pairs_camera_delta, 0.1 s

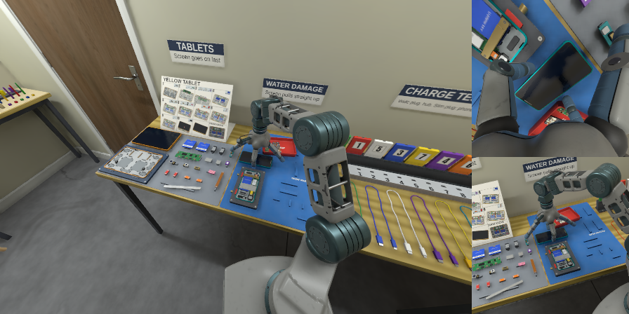R 100 -2 840, 0 70 71, 29 -68 67, 82, tips 0 -51 158, 124 0 138, 0 50 157, -124 0 138. Base. Camera 633, 0 -70 -72

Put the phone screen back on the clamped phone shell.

position x=+0 y=+2 z=+2 rotation rx=+0.1 ry=-0.1 rz=-0.1 grip=+1 thumb thumb_x=+0 thumb_y=+0 thumb_z=+0 index index_x=+0 index_y=+0 index_z=+0 middle middle_x=+0 middle_y=+0 middle_z=+0 ring ring_x=+0 ring_y=+0 ring_z=-1 | base forward=+0 left=+0 turn_left=+0.0
